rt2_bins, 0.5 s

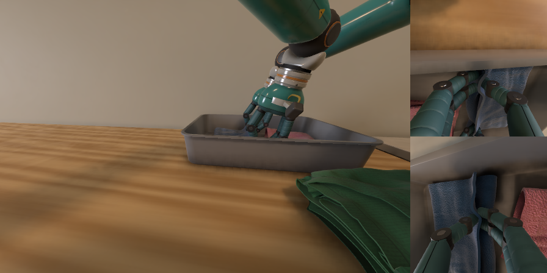R 685 -261 53, 32 25 -92, -28 -90 -34, 0, tips 0 -8 147, 12 5 148, -12 6 148. L 513 -206 52, 25 16 -96, 29 93 23, 0, tips 0 10 147, 12 -8 148, -12 -7 148. Base. Head -9 17. Camera 191 -14 180, 94 -14 -30, -15 -99 0

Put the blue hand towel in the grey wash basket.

0 126 121 129 109 134 128 254 128 128 128 128 128 128 128 128 128 126 121 129 114 132 128 255 128 128 128 128 128 128 128 128 128 128 128 128 128 128
